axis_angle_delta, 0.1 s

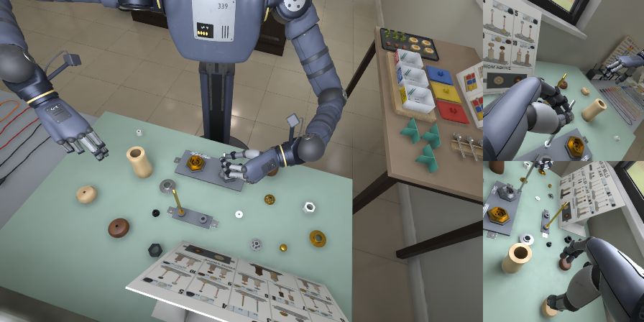R 471 -303 193, 0 0 -100, 64 77 0, 68, tips 15 5 124, 24 88 125, 7 88 125, -10 40 66, -22 39 59. L 489 52 185, -46 -79 -40, -86 50 0, 0, tips 16 -42 124, 22 -59 124, 5 -56 122, -10 -41 66, -21 -39 59. Base. Camera 847 41 711, -55 8 -83, 1 100 9

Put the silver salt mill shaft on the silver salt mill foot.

right position: 0.0 0.0 0.0; gripper: 6.8; index: 0.0 0.1 0.0; middle: 0.0 0.0 0.0; ring: 0.0 0.0 0.0; little: 0.1 0.0 -0.1
left position: -0.7 0.2 0.0; gripper: 0.0; thumb: 0.0 -1.2 -0.5; index: 0.0 0.5 -0.2; middle: 0.0 0.6 -0.3; ring: 0.0 0.0 0.0; little: 0.0 0.0 0.0
base: 0.0 0.0 0.0
